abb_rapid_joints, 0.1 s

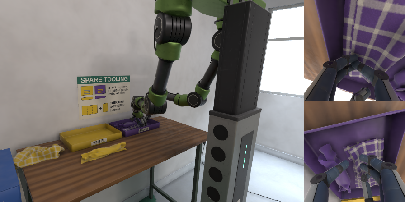R joints -7 16 79 3 -53 -163, 638 -112 902, 2 25 -97, -100 10 1, 22, tips 0 -20 145, 12 19 146, -12 19 147. L joints -23 19 69 1 -52 -144, 579 -55 865, -14 -38 -92, 98 7 -18, 0, tips 0 1 142, 12 -1 145, -12 -1 145. Torso joints 736. Base. Camera -430 777 1344, 73 -66 -21, -66 -75 4
T_ROB_R: MoveAbsJ [-7.2,16.2,78.8,3.1,-53.2,-162.7], vmax, fine, tool0;
T_ROB_R: g_MoveTo 22.3;
T_ROB_R: Set_thumb [0.0,-20.3,145.2];
T_ROB_R: Set_index [11.5,19.0,146.2];
T_ROB_R: Set_middle [-11.5,19.1,147.1];
T_ROB_L: MoveAbsJ [-23.2,19.1,68.5,1.3,-52.5,-143.7], vmax, fine, tool0;
T_ROB_L: g_MoveTo 0.0;
T_ROB_L: Set_thumb [0.0,0.7,141.7];
T_ROB_L: Set_index [11.5,-0.6,144.7];
T_ROB_L: Set_middle [-11.5,-0.7,144.7];
Set_torso [735.5];
Set_base [0.0,0.0,0.0];

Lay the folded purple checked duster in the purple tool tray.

T_ROB_R: MoveAbsJ [-8.2,18.9,74.3,0.2,-54.8,-161.6], vmax, fine, tool0;
T_ROB_R: g_MoveTo 22.5;
T_ROB_R: Set_index [11.5,19.2,146.2];
T_ROB_R: Set_middle [-11.5,19.3,147.0];
T_ROB_L: Set_thumb [0.0,-16.8,131.2];
T_ROB_L: Set_index [11.5,14.6,136.4];
T_ROB_L: Set_middle [-11.5,14.6,136.7];
Set_base [0.0,-0.1,0.0];
